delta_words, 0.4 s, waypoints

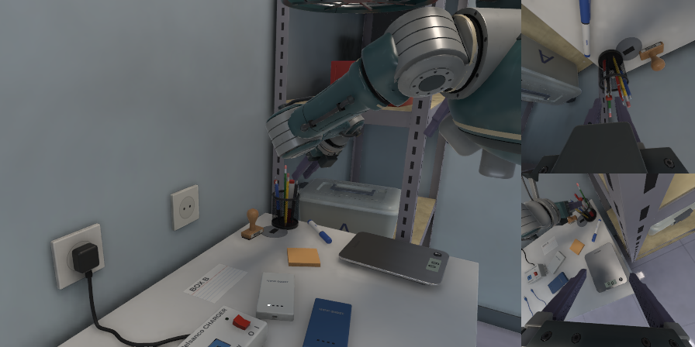R 410 141 821, -40 90 14, 84 30 46, 80. L 114 275 950, -34 72 60, -88 -2 -48, 25. Camera 434, 0 28 96, 100 -2 0

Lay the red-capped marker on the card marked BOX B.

R right 0 L left 18 down 36 away 31 tipaway 2 tipright 1
